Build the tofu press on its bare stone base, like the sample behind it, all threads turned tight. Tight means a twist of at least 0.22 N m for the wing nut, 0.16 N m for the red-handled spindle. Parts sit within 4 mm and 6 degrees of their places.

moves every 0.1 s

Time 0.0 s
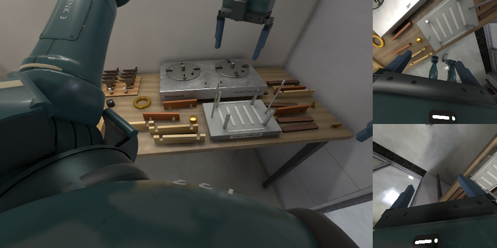C549 R600561286500600500424500565110e621517213 L537548361499600500577501436110e465504342 E540549

hold
B501501503
B504504511
B508508523
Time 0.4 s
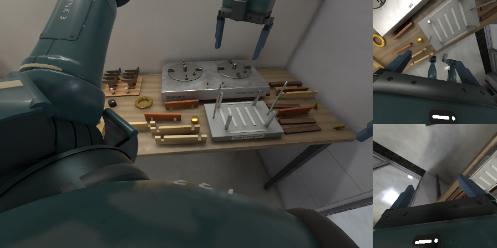C549 R600561286500600500424499565110e621518212 L537548361499600500577501436110e466504342 E540549

B512513535
B515517545
B518521554
B521524562
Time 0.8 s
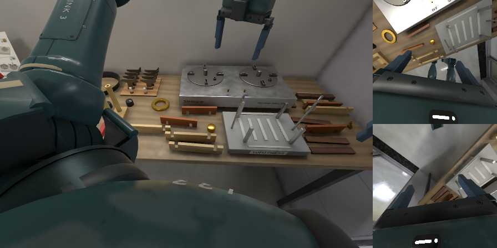C549 R600561286500600500424500565110e621517209 L537548361499600500577501436110e468504341 E540549

B523526569
B524528575
B525530578
B525531580
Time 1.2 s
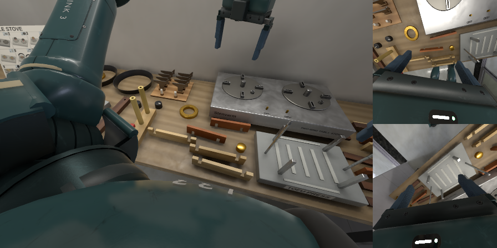C549 R600561286500600500424500565110e621517208 L537548361499600500577501436110e469504341 E540549

B525530579
B525529578
B524528575
B523527570
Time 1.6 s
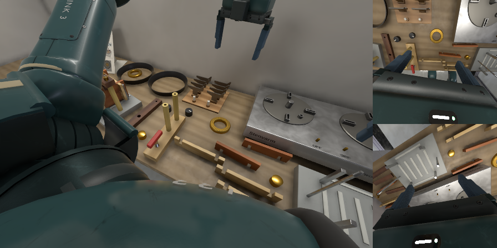C549 R600562285500600500424500565110e621517208 L537548361499600500577501436110e468504341 E540549

B521524562
B518520554
B514516545
B511513535
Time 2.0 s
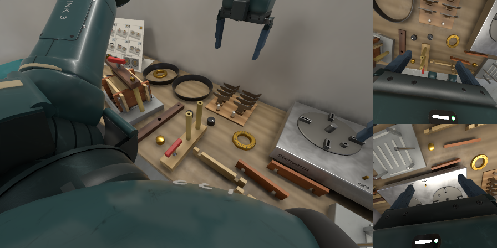C549 R600561285500600500424500565110e621517211 L537548361499600500577500436110e467504341 E540549

B508509524
B504504512
hold
hold
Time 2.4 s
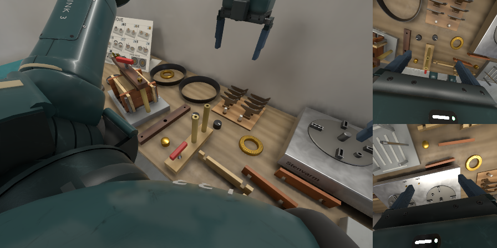C549 R600561286500600500424500565110e621517214 L537548361499600500577501436110e465504342 E540549

hold
hold
hold
hold
hold
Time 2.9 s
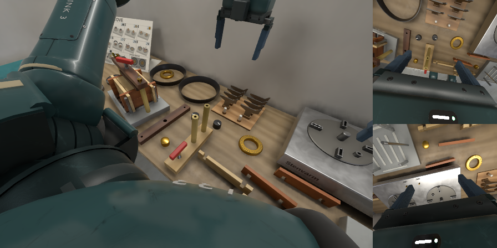C549 R600561286500600500424500565110e621517213 L537548361499600500577501436110e465504342 E540549

E491500
E468500
E436499
E402498
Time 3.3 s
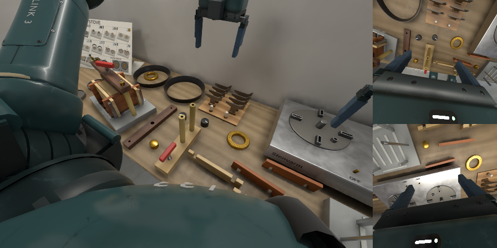C549 R590561300500600500415500552110e622518232 L516548365499600500586501449110e448504335 E531549

E376498
E362498
E361498
E375498
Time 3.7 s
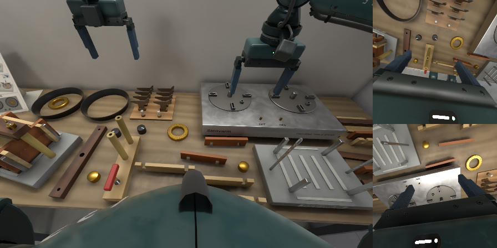C548 R539562338500600500400500498110e603518298 L442548352499600499600501503110e401504290 E498548

E401499
E437499
hold
hold
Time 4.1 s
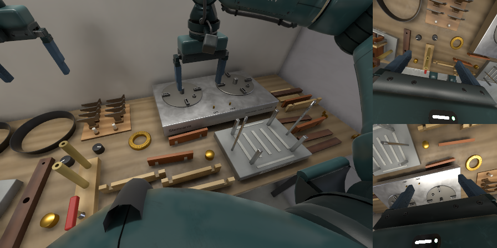C548 R508562344500600500404500470110e581518324 L411548331500600499595501530110e388504261 E482548

hold
hold
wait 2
R501494500 L500494500
R502488501500501500460 L498488499
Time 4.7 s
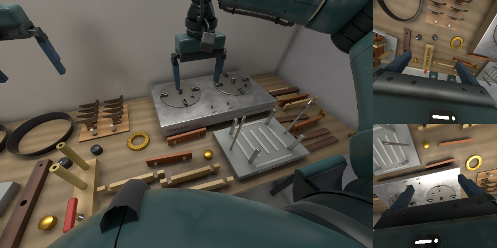C548 R508560344500600500405500470109e580517324 L410547331500600499595501531110e388504260 E482548

R509483502500505500460 L493485494500498500500
R518483504500509500460 L486488489500496500500
R531494508500513500460 L477501483500495500500
R541508510500516500460 L469517478500494500500
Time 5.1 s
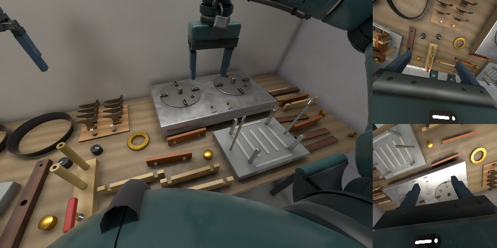C548 R518556347500600500401500485073e585516322 L402545325500600500593501537110e386504256 E482548

R547518512500518500465 L464527474500493500500e476514469
R549520512500519500500 L463530472500492500500e477516467
R550521512500519500500 L463531472500492500500e479519467
R550521513500518500500 L462532472499492500500e482520468
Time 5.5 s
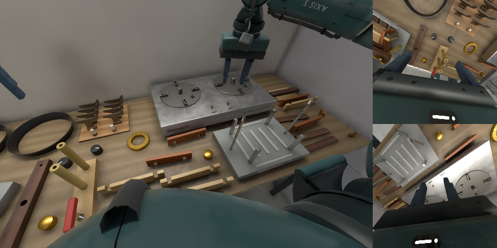C548 R539565353499600500401499512043e601523314 L387557314500600500588500547110e376511242 E482548

R549520513500518500500 L462532472499492500500
R550520512500519499500 L462531472500492500500
R550521512500519499500 L466528475500493500500
R550521513500519500500 L470525478500494500500
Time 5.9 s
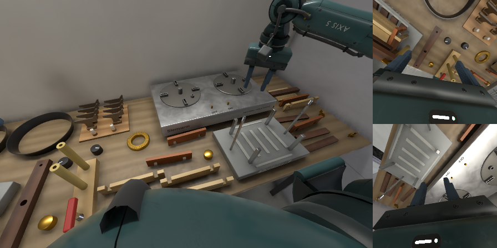C548 R560573358499600500408499539043e611529305 L372570302500600499583500556110e370520229 E482548

R550520513500519500500 L479517484500495501500
R550520513500519500500e513507484 L486511490
R550520512500518499500e511505485 L494505496
R549520513500518499500e509505487 L498502499
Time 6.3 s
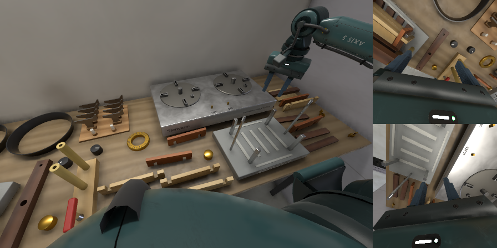C548 R581582364500600500422500563043e617533298 L367574299500600500581501559110e368524224 E482548

R550521513500519500500
R550520513500519500500 L500499500500499500500
R550520512500519499500
R550520512501519499500
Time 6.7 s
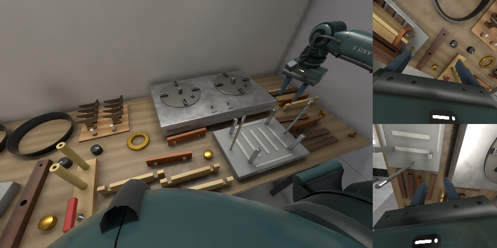C548 R603591369500600500443500582043e619536295 L366574299500600500580501560110e368524224 E482548

R550521513501519499500
R549521513501518500500
R547524512500518500500
R543527511500518499500
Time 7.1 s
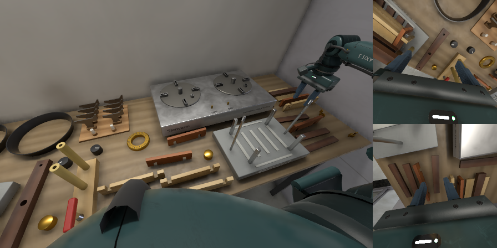C548 R624601374499600500468500595043e617537299 L366574299500600500580501560110e368524224 E482548

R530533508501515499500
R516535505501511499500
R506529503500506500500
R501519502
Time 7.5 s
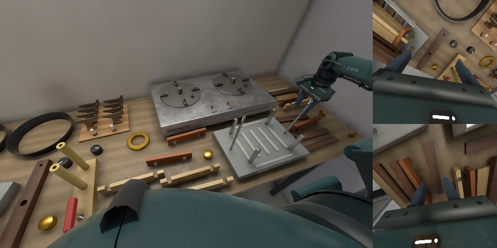C548 R630614376499600500481500598043e613542304 L366574299500600500580501560110e368524224 E482548

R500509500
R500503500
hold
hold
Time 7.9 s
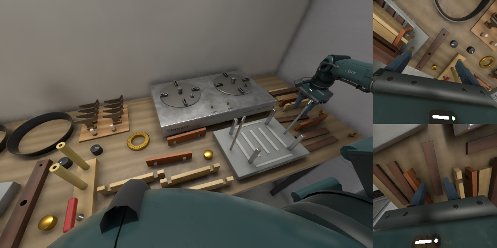C548 R630615376499600500481500598043e612543305 L366574299500600500580501560110e368524224 E482548

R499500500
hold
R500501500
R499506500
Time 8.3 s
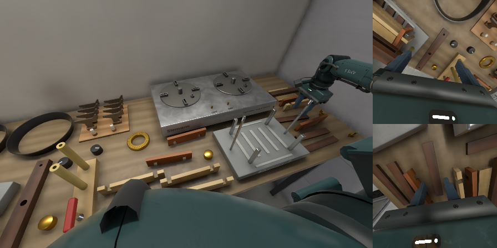C548 R630616376500600500481500598043e612543305 L366574299500600500580501560110e368524224 E482548

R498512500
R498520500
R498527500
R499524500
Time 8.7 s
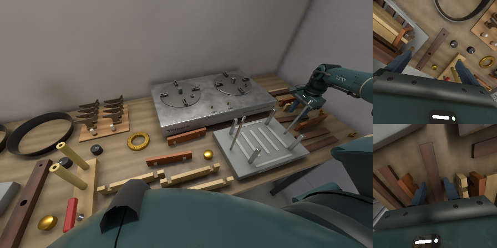C548 R629625376499600500481500598043e611546306 L366574299500600500580501560110e368524224 E482548

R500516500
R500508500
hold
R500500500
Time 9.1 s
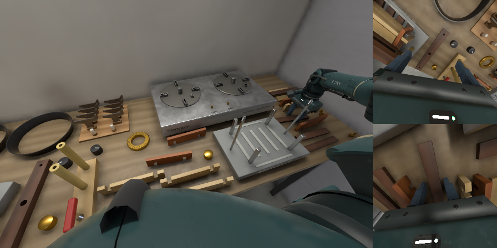C548 R629628376499600500481500598043e609548308 L366574299500600500580501560110e368524224 E482548

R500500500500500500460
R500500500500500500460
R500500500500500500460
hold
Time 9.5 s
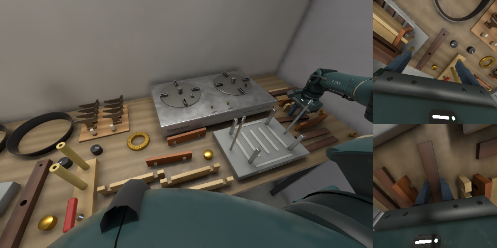C548 R629628376499600500481500598027e609548308 L366574299500600500580501560110e368524224 E482548

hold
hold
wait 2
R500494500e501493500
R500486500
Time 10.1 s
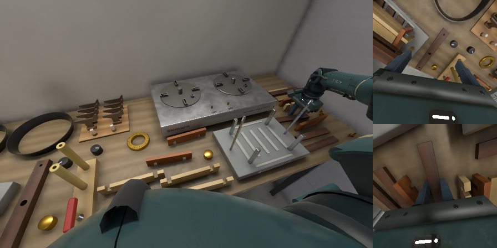C548 R629627376499600500481500598027e609548308 L366574299500600500580501560110e368524224 E482548

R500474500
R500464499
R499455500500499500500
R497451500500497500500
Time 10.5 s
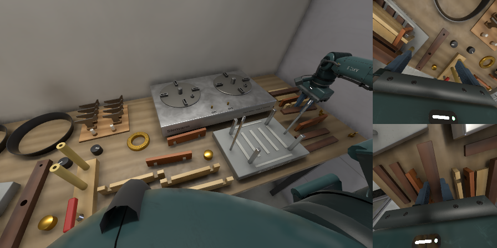C548 R629610376500600501480499598027e613541304 L366574299500600500580501560110e368524224 E482548

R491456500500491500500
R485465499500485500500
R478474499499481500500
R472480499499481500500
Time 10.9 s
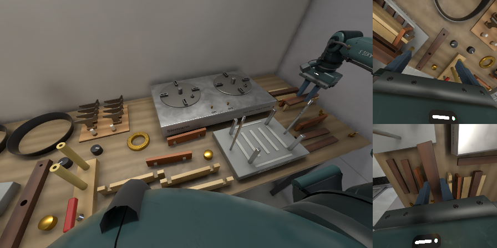C548 R622596376500600500459500591027e616537301 L366574299500600500580501560110e368524224 E482548

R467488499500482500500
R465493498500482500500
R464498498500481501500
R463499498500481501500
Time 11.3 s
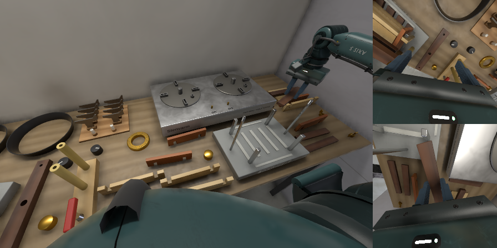C548 R607593375500600501435499576027e617536300 L366574299500600500580501560110e368524224 E482548

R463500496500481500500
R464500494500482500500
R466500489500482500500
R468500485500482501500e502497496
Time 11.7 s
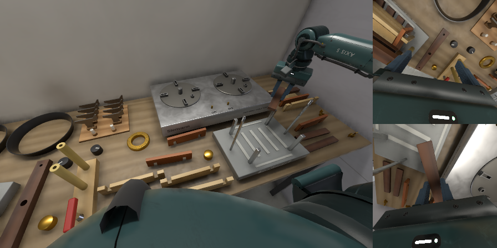C548 R592593371500600501417500556027e616536300 L366574299500600500580501560110e368524224 E482548

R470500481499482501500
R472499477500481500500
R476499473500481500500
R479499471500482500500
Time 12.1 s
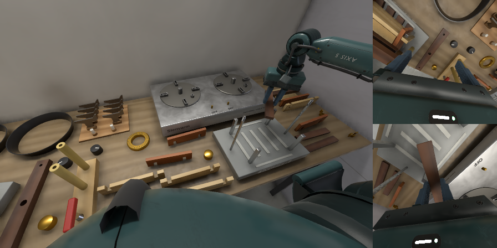C548 R581593361500600501405500531027e619536296 L366574299500600500580501560110e368524224 E482548

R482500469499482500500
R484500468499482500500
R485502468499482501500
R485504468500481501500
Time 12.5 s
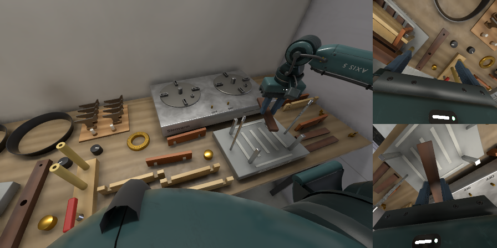C548 R574593347500600501400500504027e622537290 L366574299500600500580501560110e368524224 E482548

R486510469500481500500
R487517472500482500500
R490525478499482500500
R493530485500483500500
